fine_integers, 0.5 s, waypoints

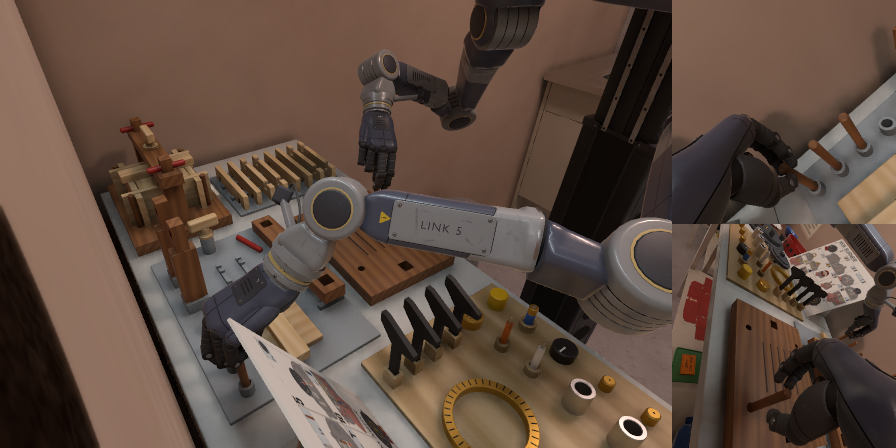R 341 -191 94, 17 10 -98, 28 95 15, 30, tips 15 25 124, 24 69 125, 6 69 125, -10 41 63, -22 40 57. L 700 139 99, 10 1 -100, -99 -6 -10, 4, tips 15 -38 124, 24 -57 126, 6 -56 126, -10 -40 65, -21 -39 59. Base. Camera 706 498 549, -29 -75 -59, -93 36 0
34127,-19071,9404,4339,29461,1879,2969,1463,2455,12383,2405,6906,12507,649,6941,12495,-991,4130,6337,-2201,3974,5728,70032,13899,9865,-22379,20986,-1041,398,1518,-3752,12444,2392,-5674,12561,605,-5626,12559,-962,-4017,6521,-2131,-3912,5916,0,0,0

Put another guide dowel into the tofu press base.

34115,-19068,9414,4338,29460,1877,2937,1471,2406,12386,2403,6915,12505,661,6943,12493,-989,4020,6538,-2088,3946,5922,67672,12805,13823,-21469,21924,-1177,0,1619,-4946,12002,2197,-4880,12263,560,-4970,12256,-954,-4007,5946,-2015,-4014,5432,18,4,1
